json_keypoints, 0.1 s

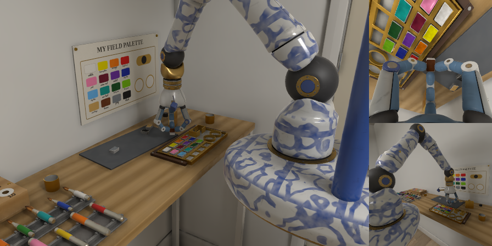R 493 -80 41, 1 0 -100, 99 12 1, 17, tips 0 -18 133, 14 10 133, -12 7 131. Base. Camera -77 761 474, 49 -79 -37, -85 -53 1
{"arm": {"points": [491.9, -80.4, 161.1, 474.9, -82.5, 40.9, 511.1, -78.1, 41.3], "thumb": [0.0, -17.6, 133.1], "index": [14.5, 9.9, 133.2], "middle": [-11.9, 6.6, 131.3]}, "base": [0.0, 0.0, 0.000]}

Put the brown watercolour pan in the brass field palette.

{"arm": {"points": [444.2, -62.6, 162.3, 433.2, -61.1, 42.3, 454.5, -64.1, 42.2], "thumb": [0.0, -15.1, 131.7], "index": [11.7, 6.0, 131.0], "middle": [-11.4, 6.6, 131.4]}, "base": [0.1, -0.1, 0.000]}
